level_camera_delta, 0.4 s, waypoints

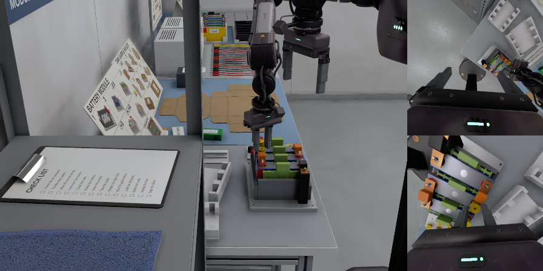R 168 679 1369, 0 100 0, -86 0 -51, 32. L 235 390 1136, 0 100 0, -51 0 86, 110. Base. Camera 829, -1 42 91, 100 2 0

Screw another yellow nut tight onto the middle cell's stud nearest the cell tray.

R500500500500465500483 L500500500
